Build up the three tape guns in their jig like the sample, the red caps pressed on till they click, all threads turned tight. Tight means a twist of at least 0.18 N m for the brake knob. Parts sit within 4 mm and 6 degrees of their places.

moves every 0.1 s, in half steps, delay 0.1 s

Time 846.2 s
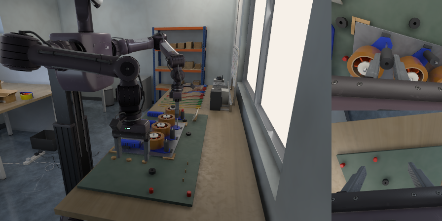C519 R472597410500600500403500523085e400510406 L515608554500600500494500400025e489510617

hold
hold
hold
L500502502
L502506502
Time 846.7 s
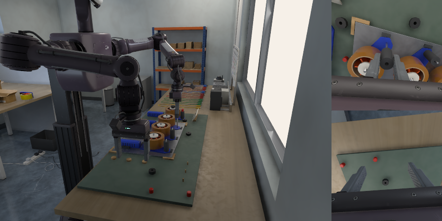C519 R472597410500600500403500523085e400510406 L515608554500600500494500400025e489510617

L500508502
L498510502
L498510502
L498508502
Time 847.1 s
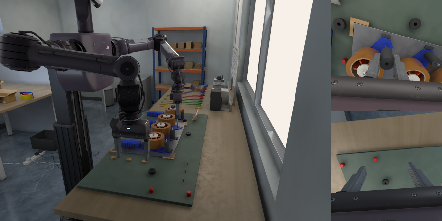C519 R472597410500600500403500523085e400510406 L516610553500600500494500400025e489511616

hold
hold
hold
L498514502
L498528502
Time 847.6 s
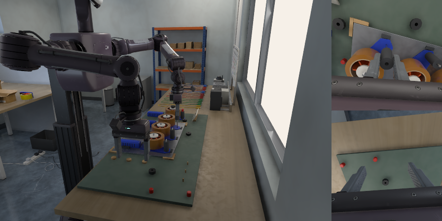C519 R472597410500600500403500523085e400510406 L516611553500600500494500400025e489512616

L498540502
L498544502
L498540502
L498532502
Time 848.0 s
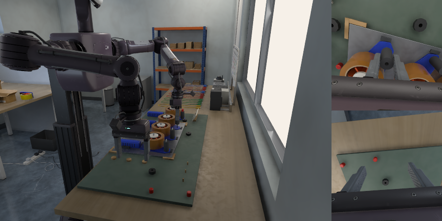C519 R472597410500600500403500523085e400510406 L516618553500600500494500400025e490516614

L498520502
L498510502
hold
hold
